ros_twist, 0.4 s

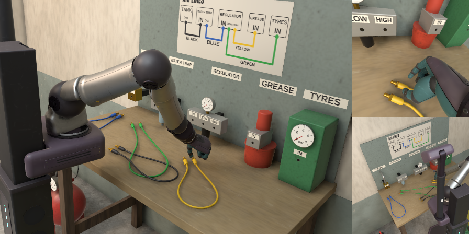R 523 -130 48, 21 37 -90, 87 -48 0, 15, tips 15 25 124, 15 68 125, 6 43 74, -10 40 66, -21 39 59. Base. Camera -359 -1001 684, 61 70 -36, 77 -64 6

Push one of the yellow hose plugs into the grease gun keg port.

twist: {linear: {x: 0.012, y: 0.025, z: -0.055}, angular: {x: 0.00, y: 0.00, z: 0.00}}
gripper: {position: 0.016}
thumb: {thumb_x: 0.000, thumb_y: 0.000, thumb_z: 0.000}
index: {index_x: 0.000, index_y: 0.000, index_z: 0.000}
middle: {middle_x: 0.000, middle_y: 0.000, middle_z: 0.000}
ring: {ring_x: 0.000, ring_y: 0.000, ring_z: 0.000}
little: {little_x: 0.000, little_y: 0.000, little_z: 0.000}
cmd_vel: {linear: {x: 0.000, y: 0.000}, angular: {z: 0.000}}
